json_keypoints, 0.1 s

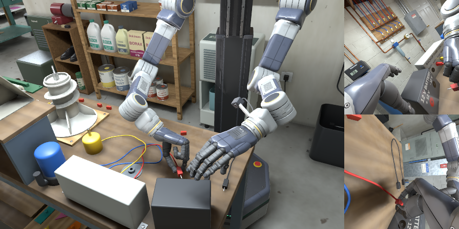R 566 -127 56, 53 21 -82, -38 93 0, 3, tips 15 31 124, 17 56 125, 7 44 65, -10 41 58, -21 41 52. L 659 -26 161, 36 -39 -85, -58 62 -53, 96, tips 15 12 123, 21 -106 124, 4 -106 125, -13 -107 122, -28 -104 102. Base. Camera 1137 28 675, -79 -23 -57, -23 97 -7
{"right": {"points": [502.3, -152.4, 153.9, 570.5, -137.5, 55.6, 561.7, -115.8, 55.6], "thumb": [14.9, 31.4, 124.1], "index": [16.6, 55.8, 125.2], "middle": [6.8, 43.8, 64.6], "ring": [-9.6, 40.7, 57.5], "little": [-21.4, 40.5, 52.2]}, "left": {"points": [615.4, 20.1, 262.8, 625.4, 9.3, 130.3, 692.8, -62.1, 192.1], "thumb": [15.1, 12.0, 123.1], "index": [21.1, -105.7, 124.2], "middle": [4.0, -106.2, 125.3], "ring": [-12.5, -106.9, 121.5], "little": [-28.1, -104.4, 102.2]}, "base": [0.0, 0.0, 0.000]}

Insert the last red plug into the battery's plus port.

{"right": {"points": [502.1, -151.6, 153.3, 569.7, -135.3, 55.1, 562.3, -116.8, 55.1], "thumb": [16.2, 47.7, 119.4], "index": [19.0, 40.5, 119.0], "middle": [6.8, 44.8, 63.0], "ring": [-10.6, 41.5, 56.8], "little": [-21.3, 41.5, 51.4]}, "left": {"points": [615.5, 20.0, 262.4, 625.6, 9.2, 129.9, 692.9, -62.3, 191.7]}}
